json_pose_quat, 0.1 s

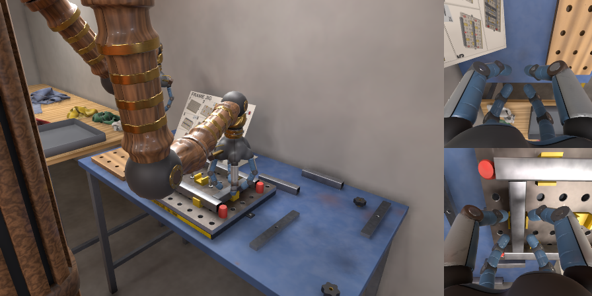R 522 -100 937, 0 0 -100, 70 71 0, 60, tips 0 -40 178, 40 0 179, 1 40 179, -40 0 179. L 681 512 1057, 0 0 -100, -71 -71 0, 42, tips 0 31 179, 31 0 179, 0 -30 179, -31 0 179. Base. Camera -163 -663 1454, 69 61 -39, 67 -74 1
{"right": {"position": [0.522, -0.100, 0.937], "rotation": [0.000, -0.380, -0.925, 0.000], "gripper": 0.060, "thumb": [0.000, -0.040, 0.178], "index": [0.040, 0.000, 0.179], "middle": [0.001, 0.040, 0.179], "ring": [-0.040, 0.000, 0.179]}, "left": {"position": [0.681, 0.512, 1.057], "rotation": [0.002, 0.924, -0.382, 0.002], "gripper": 0.042, "thumb": [0.000, 0.031, 0.179], "index": [0.031, 0.000, 0.179], "middle": [0.000, -0.030, 0.179], "ring": [-0.031, 0.000, 0.179]}, "base": [0.000, 0.000, 0.000]}

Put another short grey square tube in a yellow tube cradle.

{"right": {"position": [0.532, -0.104, 0.954], "rotation": [-0.006, -0.360, -0.933, 0.000], "gripper": 0.055, "thumb": [0.000, -0.038, 0.178], "index": [0.036, 0.000, 0.178], "middle": [0.000, 0.036, 0.178], "ring": [-0.036, 0.000, 0.178]}, "left": {"rotation": [0.001, 0.924, -0.382, 0.002]}}
